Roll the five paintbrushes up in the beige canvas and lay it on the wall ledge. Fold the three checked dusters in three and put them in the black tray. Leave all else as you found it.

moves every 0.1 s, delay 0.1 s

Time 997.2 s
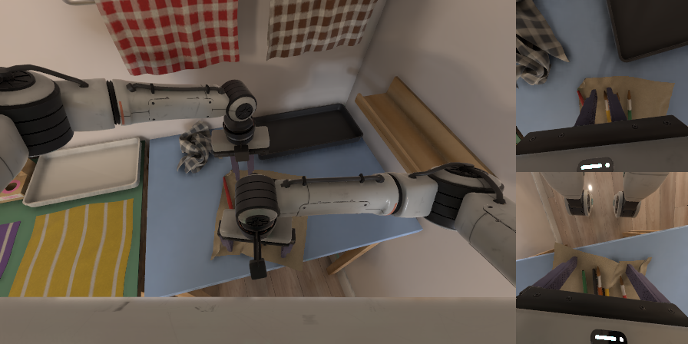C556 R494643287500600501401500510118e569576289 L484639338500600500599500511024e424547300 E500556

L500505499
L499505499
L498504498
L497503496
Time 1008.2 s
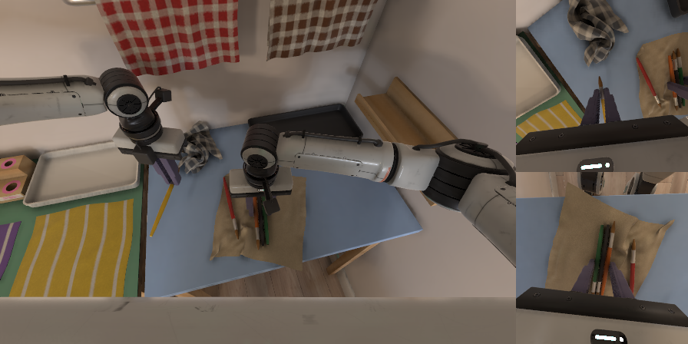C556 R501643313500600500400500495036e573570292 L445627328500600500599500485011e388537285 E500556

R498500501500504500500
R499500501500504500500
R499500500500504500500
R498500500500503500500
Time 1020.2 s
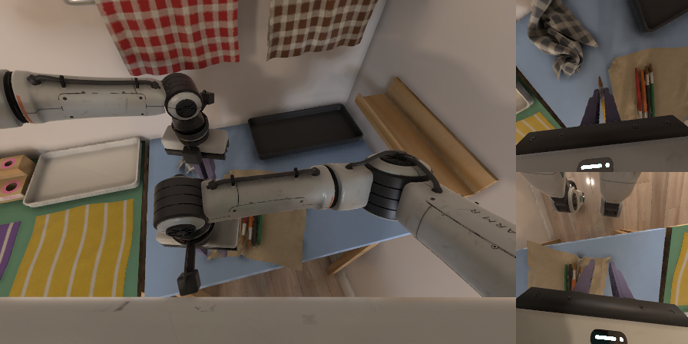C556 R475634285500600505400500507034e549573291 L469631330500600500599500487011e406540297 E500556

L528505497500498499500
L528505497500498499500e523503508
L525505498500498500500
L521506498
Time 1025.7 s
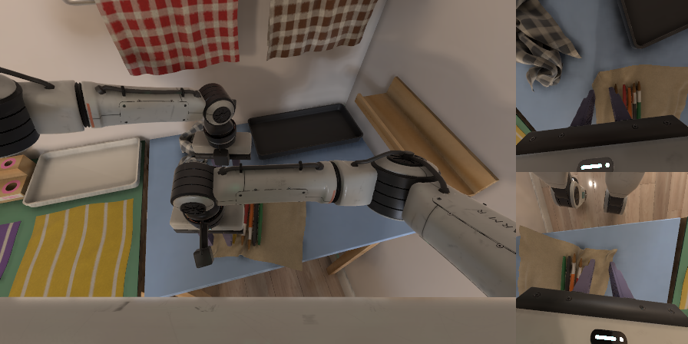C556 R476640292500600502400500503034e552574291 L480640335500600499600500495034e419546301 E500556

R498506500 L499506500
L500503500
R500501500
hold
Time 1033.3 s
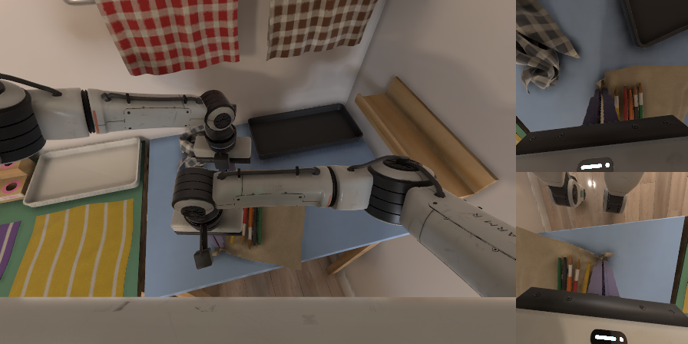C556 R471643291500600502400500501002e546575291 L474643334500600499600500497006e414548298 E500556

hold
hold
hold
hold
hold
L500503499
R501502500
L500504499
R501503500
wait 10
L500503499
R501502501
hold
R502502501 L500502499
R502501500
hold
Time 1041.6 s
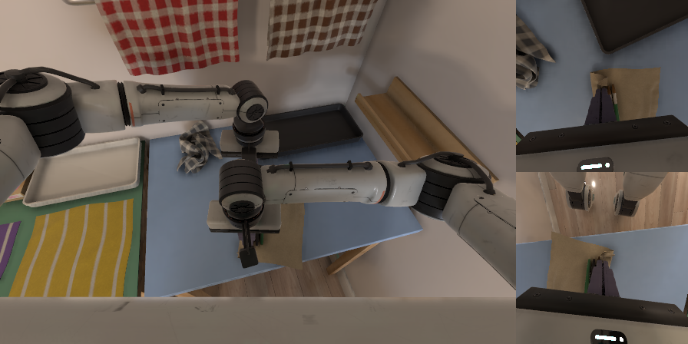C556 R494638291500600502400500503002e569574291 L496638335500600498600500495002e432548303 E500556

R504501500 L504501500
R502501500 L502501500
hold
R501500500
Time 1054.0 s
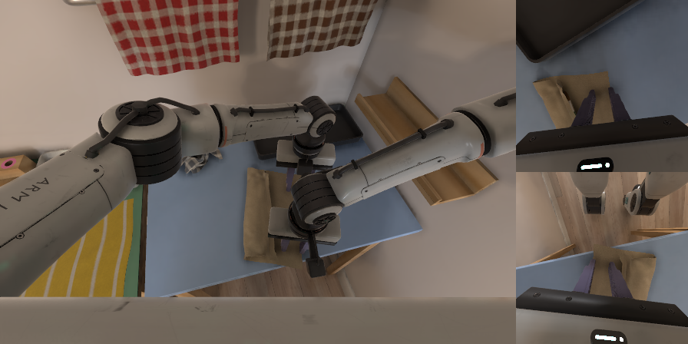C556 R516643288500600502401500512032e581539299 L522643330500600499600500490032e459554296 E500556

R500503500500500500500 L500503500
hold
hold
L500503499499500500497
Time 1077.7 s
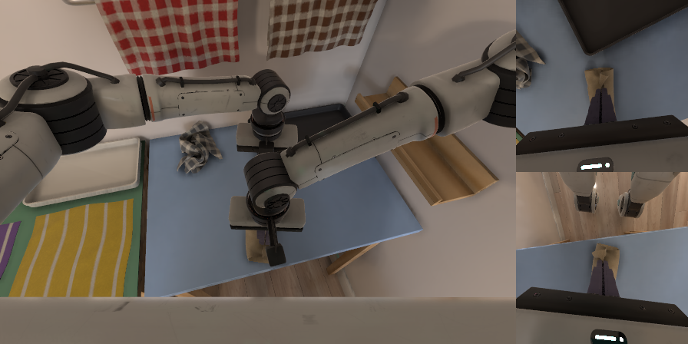C556 R503634291500600502400500505002e570536302 L504633333500600498600500493002e438547303 E500556

R491503501 L489505501
R492503501 L490505501
R492504501 L491505501
R493504501 L492505501
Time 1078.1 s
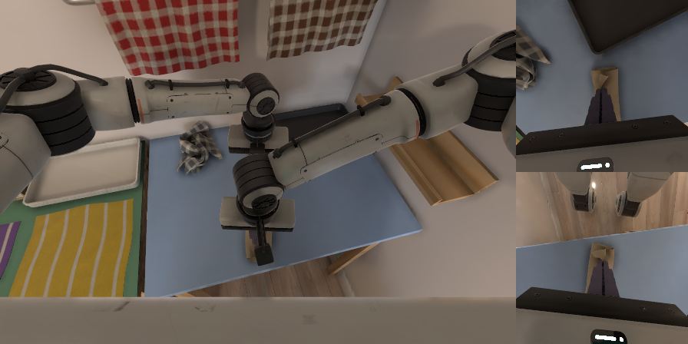C556 R499635291500600502400500505002e567538302 L499634334500600498600500493002e435548303 E500556

R494503500 L493504501
R496502500 L495503501
R498501500 L497502500
R499500500
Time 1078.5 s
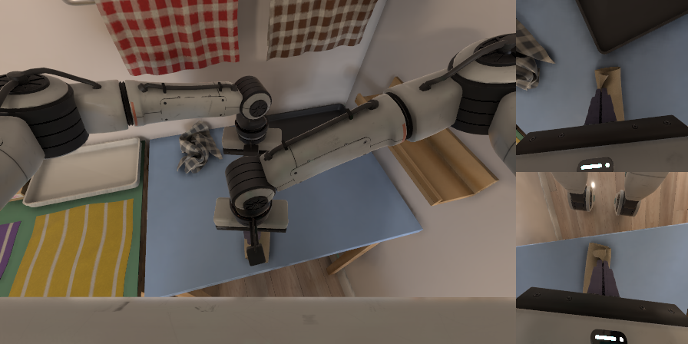C556 R496637292500600502400500505002e564539302 L496636335500600498600500493002e432549302 E500556

hold
R500500500
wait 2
R500500500
R499500500 L498500500
R497500500 L496500501
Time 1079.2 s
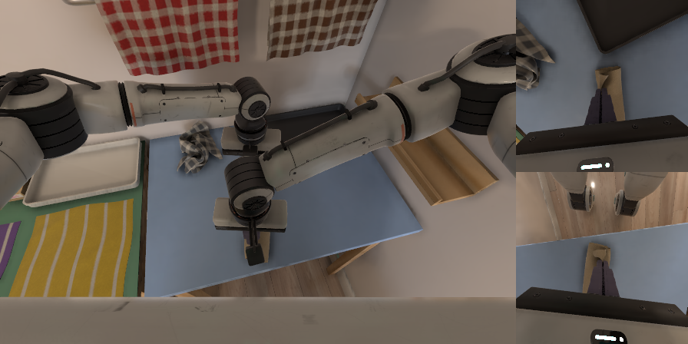C556 R496637292500600502400500505002e564539302 L496636334500600498600500493002e432549302 E500556

R496500500 L495500501
R495500500 L494500501
R494501500 L493501501
R494501500 L492501501
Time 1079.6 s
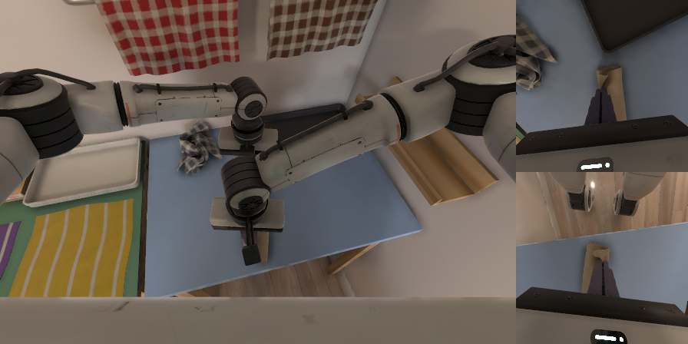C556 R494637292500600502400500505002e563540302 L494636335500600498600500493002e430549302 E500556

R494500499 L492501500
R495500500 L492500500
R495501500 L492501501
R495501500 L494501501
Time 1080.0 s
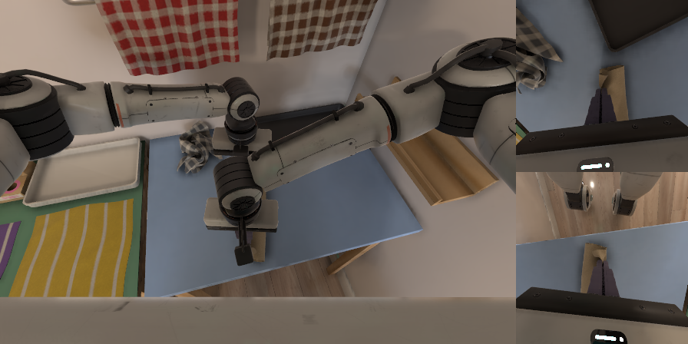C556 R492637292500600502400500505002e560540303 L491637335500600498600500493002e427549302 E500556

R496500499 L495500501
R497500499 L496500501
R498500500 L497500501
hold
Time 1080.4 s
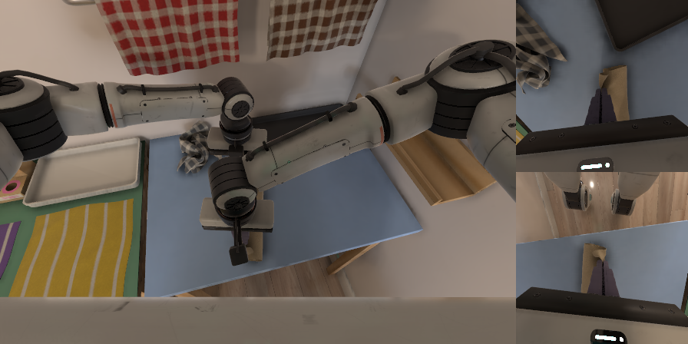C556 R490637292500600502400500505002e558541303 L488637335500600498600500493002e425549302 E500556

hold
hold
hold
R499500499 L499500500
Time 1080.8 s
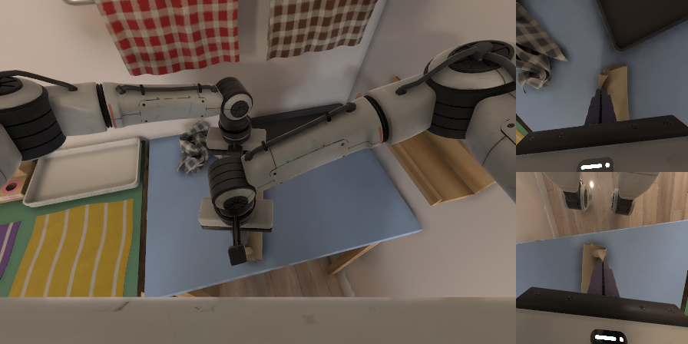C556 R490637292500600502400500505002e558541303 L488637335500600498600500493002e425549302 E500556

L498500500
R497501500 L497500501
R496501500 L496501501
R495500499 L495501501
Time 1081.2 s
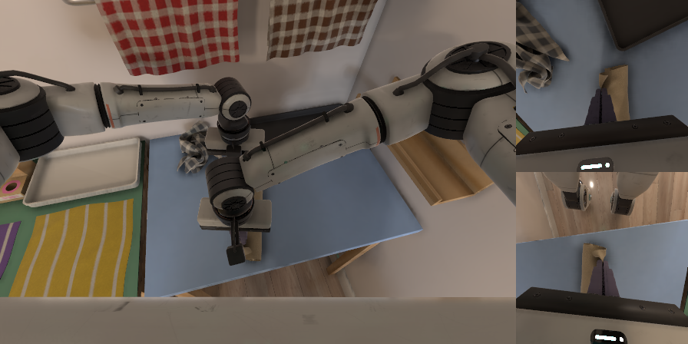C556 R489637292500600502400500505002e558541302 L487637335500600498600500493002e424549301 E500556

R494500499 L494501500
R493501499 L493501501
R494502500 L493502501
R494502500 L494502501
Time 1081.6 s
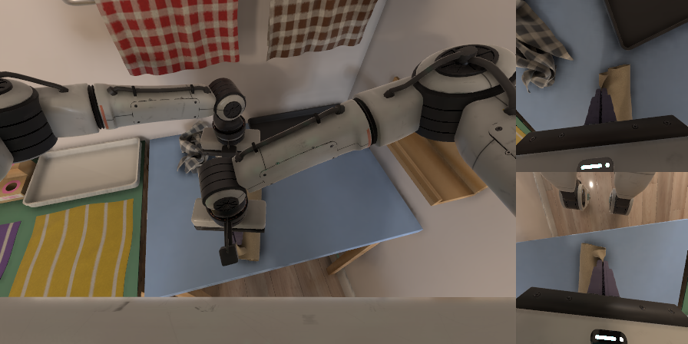C556 R486638292500600502400500505002e555542302 L484638335500600498600500493002e422549301 E500556

R494502499 L494502500
R494503499 L494503500
R494504500 L494504501
R494504500e492501499 L494504501
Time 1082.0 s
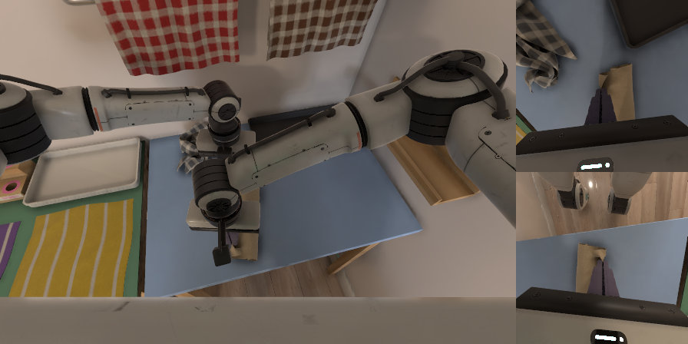C556 R484639292500600502400500505002e553543302 L482639335500600498600500493002e420550300 E500556

R494503500e493500499 L494503501
R495504500e494502499 L495504501
R496505499 L496505501
R497504499 L497504501
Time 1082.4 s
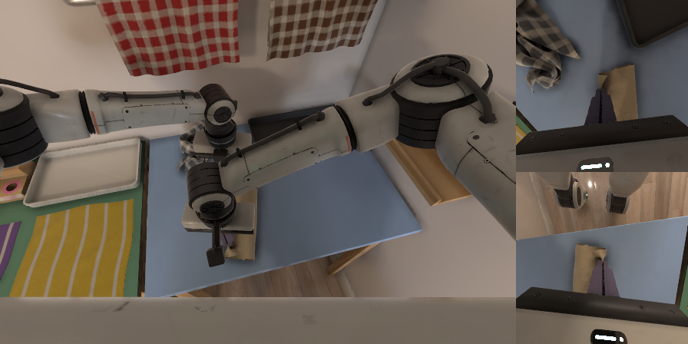C556 R477640291500600502400500504002e545543302 L474640334500600498600500495002e414550298 E500556

R498503500 L497503501
R499503500 L498503500
hold
R500501499
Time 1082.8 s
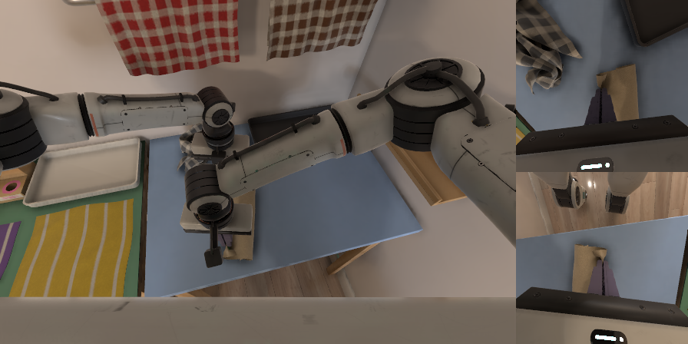C556 R480642292500600502400500505002e549545301 L478642335500600498600500493002e418551300 E500556

L500500501
hold
hold
R500500500500500500510 L500500501500500500510
R500500500500500500507 L500500501500500500509
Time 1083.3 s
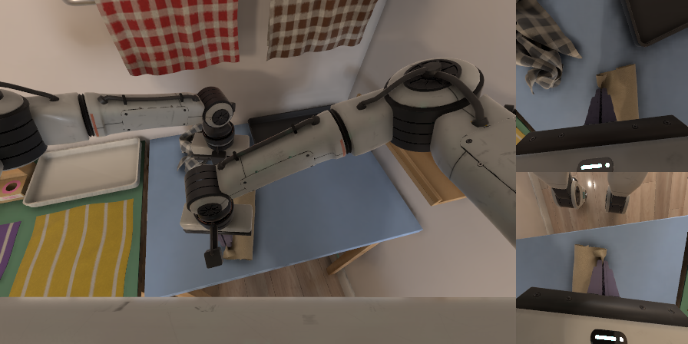C556 R480642292500600502400500505002e549545301 L478642336500600498600500493002e418551299 E500556

hold
L500500500
hold
hold
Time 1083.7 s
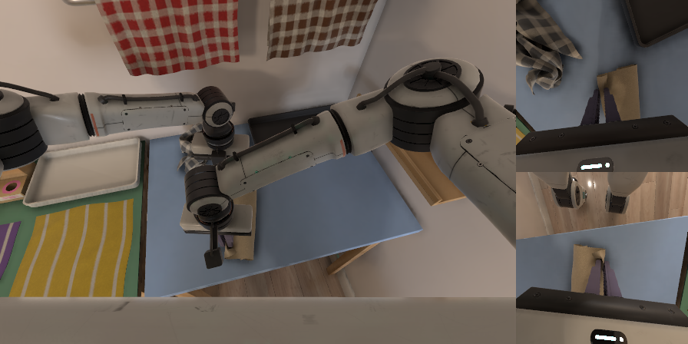C556 R480642292500600502400500505008e549545301 L478642336500600498600500493011e418551300 E500556

R500500500500500500509 L500500500500500500511
hold
hold
hold
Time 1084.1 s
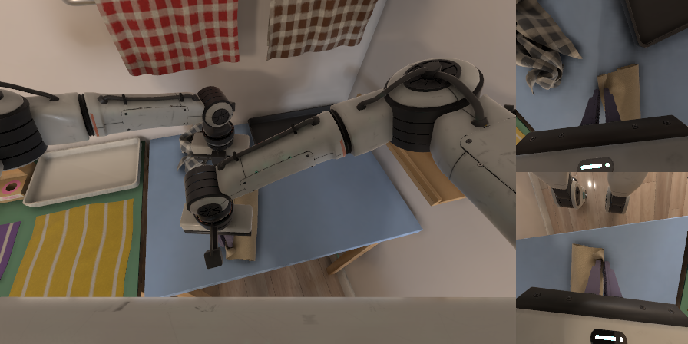C556 R480642292500600502400500505008e549545301 L478642336500600498600500493011e418551299 E500556

hold
hold
R500500501500500500509 L500500500500500500511
hold
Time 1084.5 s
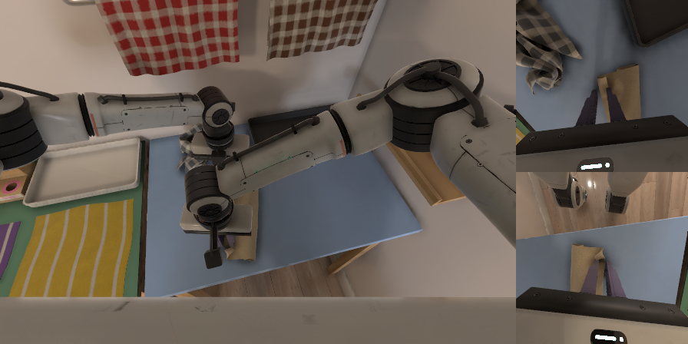C556 R480642292500600502400500505025e549545301 L478642336500600498600500493031e418551299 E500556

R500500500500500500508 L500500500500500500511
hold
hold
R500501500 L500501500
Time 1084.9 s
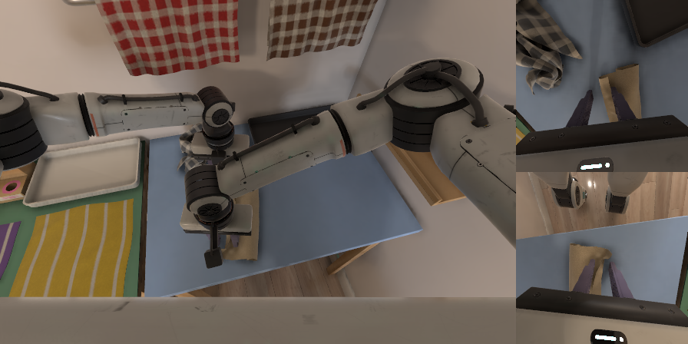C556 R480642292500600502400500505033e549545301 L478642336500600498600500493044e418551299 E500556

hold
R500502500 L500502500
hold
R497501500 L497501500
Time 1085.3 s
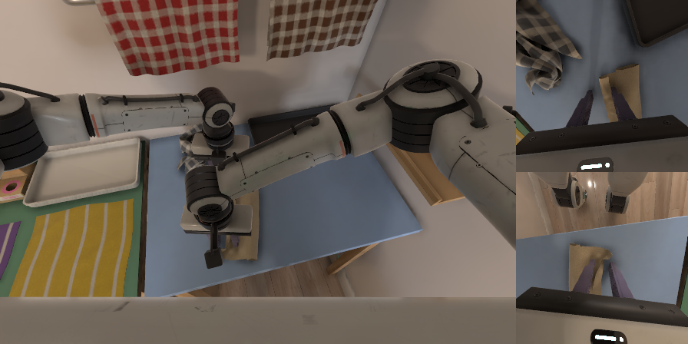C556 R480643292500600502400500505033e549545301 L478643336500600498600500493044e418551299 E500556

R493500500 L493500500
R491500500 L491500500
R492500501500500500503 L491500500e493495499
R493500501 L491500501
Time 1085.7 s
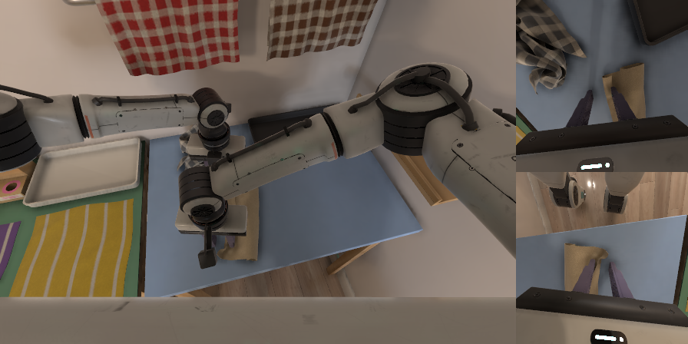C556 R477643292500600502400500505033e546546301 L475643336500600498600500493044e416551299 E500556

R492500500 L491500501
R491500500 L492500500
R492500501 L491500500
R492500501 L491500500
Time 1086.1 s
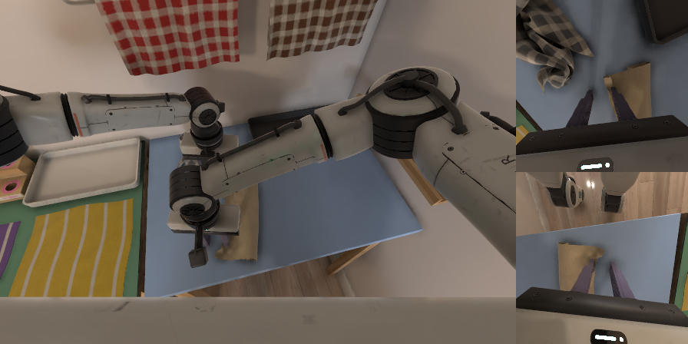C556 R474643293500600502400500505036e543547300 L472643336500600498600500493044e413550298 E500556

R491500500 L491500500
R492500500 L491500500
R492500500500500500503 L492500500
R492500500 L492500500
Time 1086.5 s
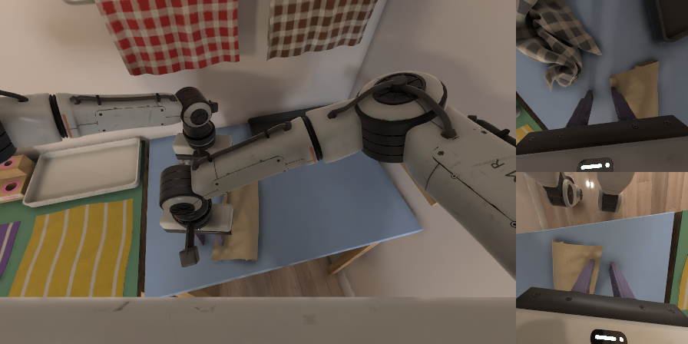C556 R470643293500600502400500505036e540548299 L467643336500600498600500493044e410550297 E500556

R492500501 L491500500
R492499500 L491500500
R492499500 L492500500
hold
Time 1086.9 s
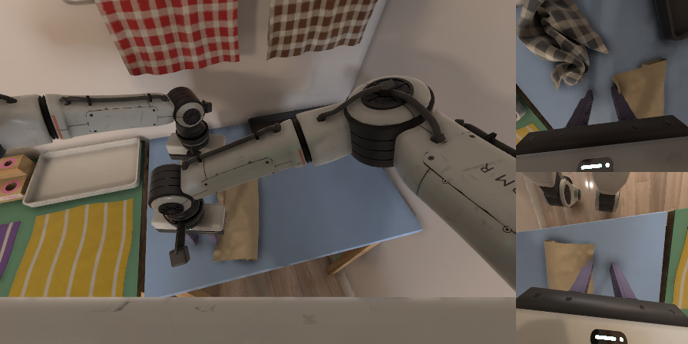C556 R467643293500600502400500505039e537548298 L464643336500600498600500493044e407549296 E500556

hold
L500500500
hold
hold
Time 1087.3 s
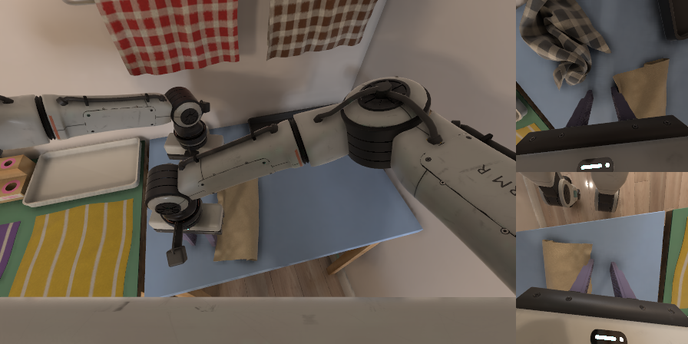C556 R466643293500600502400500505039e536549298 L463643336500600498600500493044e406549296 E500556

hold
hold
hold
hold
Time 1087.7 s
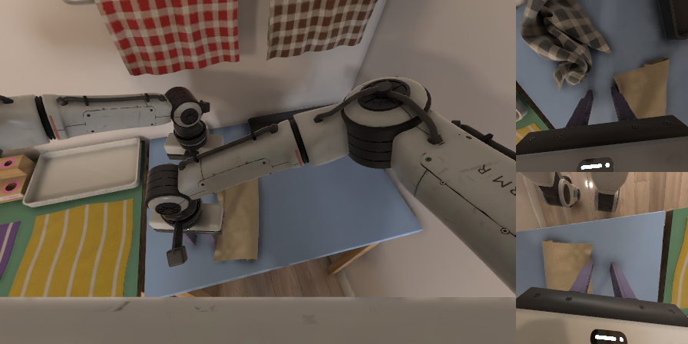C556 R466643293500600502400500505039e536549298 L463643336500600498600500493044e406549296 E500556

hold
hold
hold
hold
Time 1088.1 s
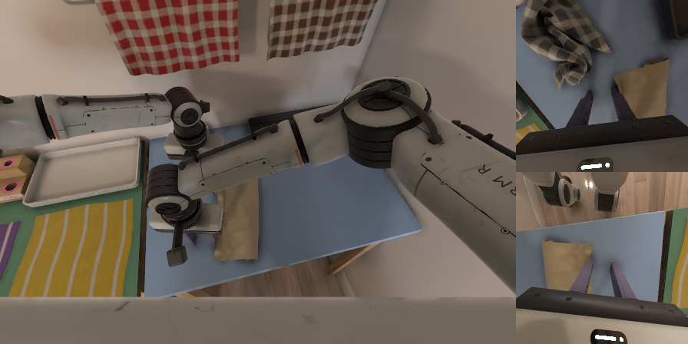C556 R466643293500600502400500505039e536549298 L463643336500600498600500493044e406549296 E500556

hold
hold
hold
hold
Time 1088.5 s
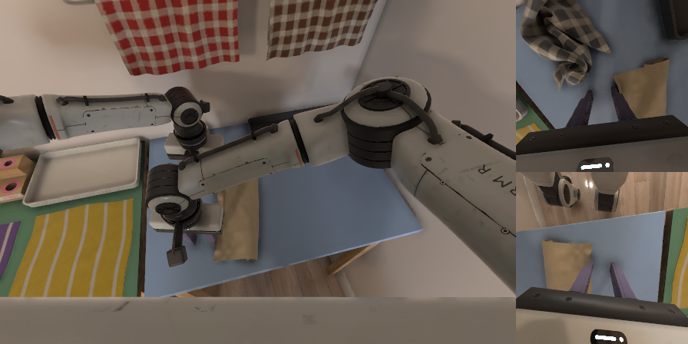C556 R466643293500600502400500505039e536549298 L463643336500600498600500493044e406549296 E500556

hold
hold
hold
hold
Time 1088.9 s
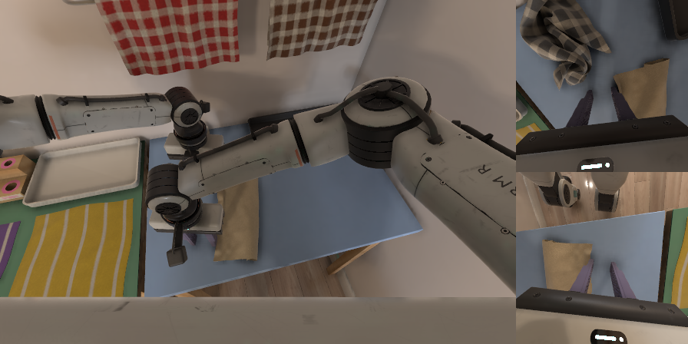C556 R466643293500600502400500505039e536549298 L463643336500600498600500493044e406549296 E500556

hold
hold
hold
hold
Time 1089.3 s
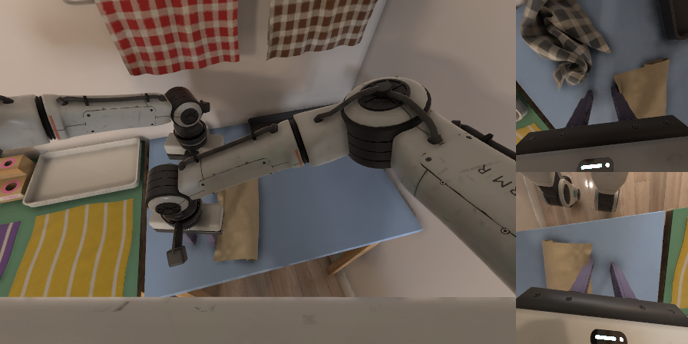C556 R466643293500600502400500505039e536549298 L463643336500600498600500493044e406549296 E500556

hold
hold
hold
hold
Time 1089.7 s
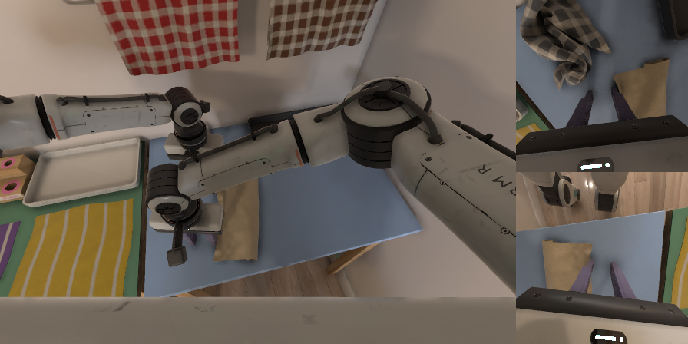C556 R466643293500600502400500505039e536549298 L463643336500600498600500493044e406549296 E500556

hold
hold
hold
hold
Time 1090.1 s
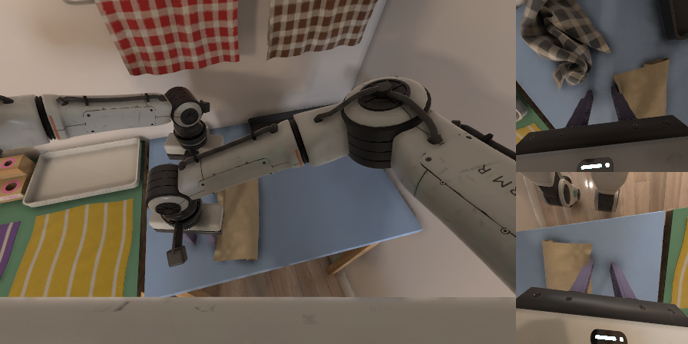C556 R466643293500600502400500505039e536549298 L463643336500600498600500493044e406549296 E500556

hold
hold
hold
hold
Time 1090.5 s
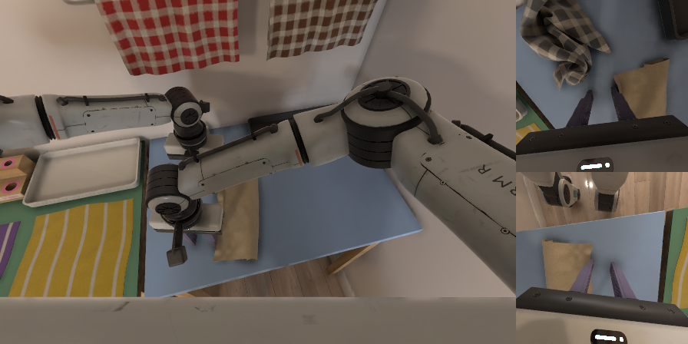C556 R466643293500600502400500505039e536549298 L463643336500600498600500493044e406549296 E500556

hold
hold
hold
hold
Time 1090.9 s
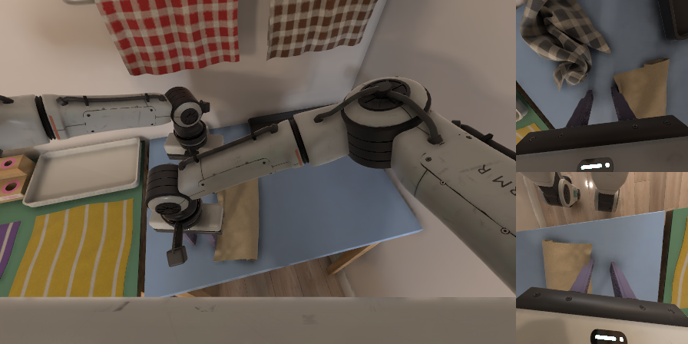C556 R466643293500600502400500505039e536549298 L463643336500600498600500493044e406549296 E500556

hold
hold
hold
hold
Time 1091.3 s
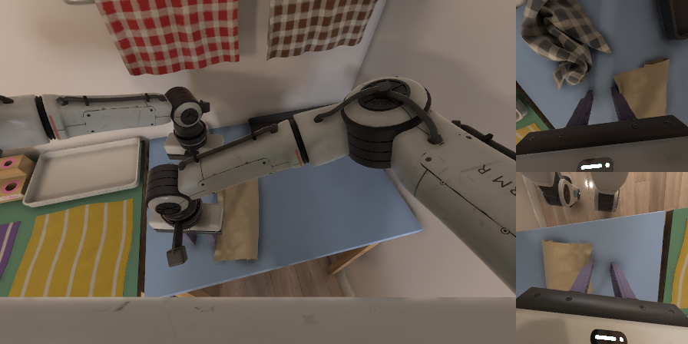C556 R466643293500600502400500505039e536549298 L463643336500600498600500493044e406549296 E500556

hold
hold
hold
hold
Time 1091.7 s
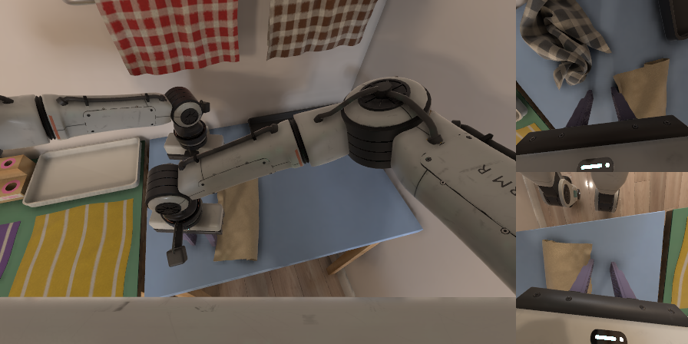C556 R466643293500600502400500505039e536549298 L463643336500600498600500493044e406549296 E500556

hold
hold
hold
hold
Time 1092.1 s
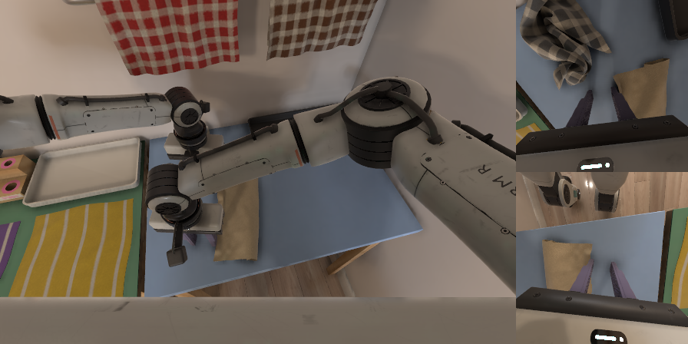C556 R466643293500600502400500505039e536549298 L463643336500600498600500493044e406549296 E500556

hold
hold
hold
hold
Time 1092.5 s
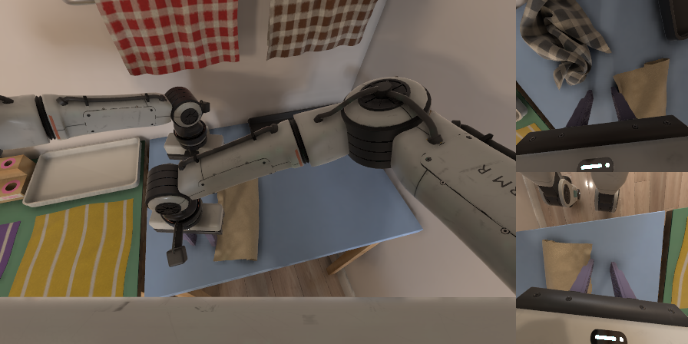C556 R466643293500600502400500505039e536549298 L463643336500600498600500493044e406549296 E500556

hold
hold
hold
hold
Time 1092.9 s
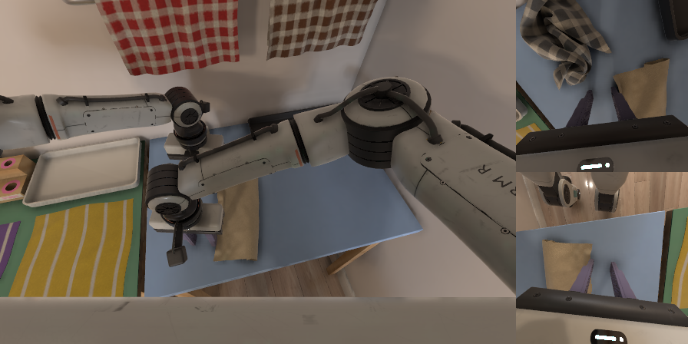C556 R466643293500600502400500505039e536549298 L463643336500600498600500493044e406549296 E500556

hold
hold
hold
hold
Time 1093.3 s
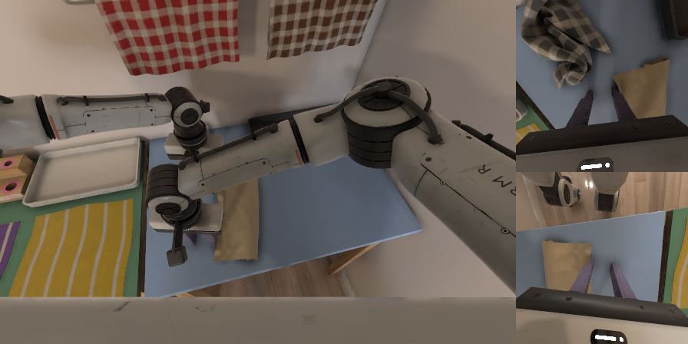C556 R466643293500600502400500505039e536549298 L463643336500600498600500493044e406549296 E500556

hold
hold
hold
hold
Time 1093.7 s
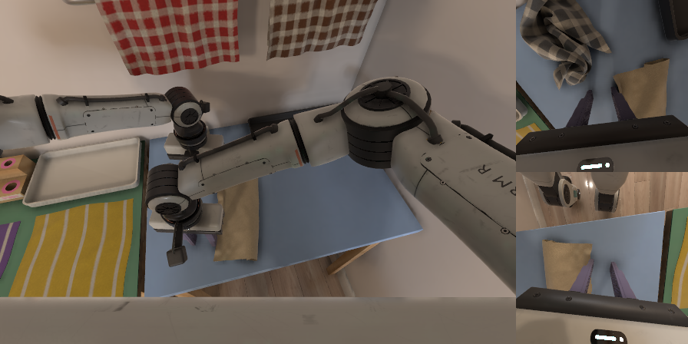C556 R466643293500600502400500505039e536549298 L463643336500600498600500493044e406549296 E500556

hold
hold
hold
hold
hold
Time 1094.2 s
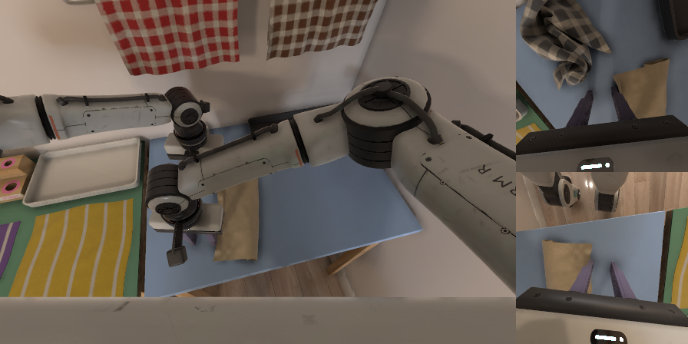C556 R466643293500600502400500505039e536549298 L463643336500600498600500493044e406549296 E500556

hold
hold
hold
hold
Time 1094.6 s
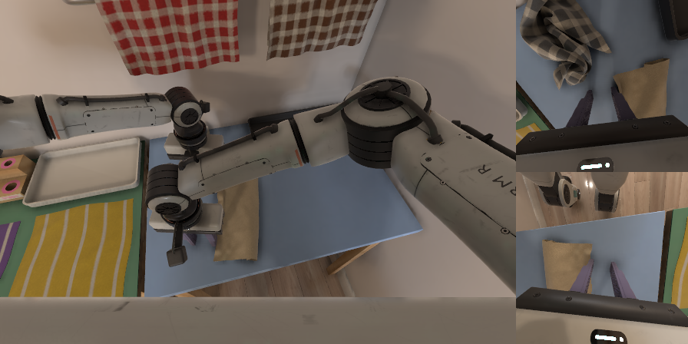C556 R466643293500600502400500505039e536549298 L463643336500600498600500493044e406549296 E500556

hold
hold
hold
hold
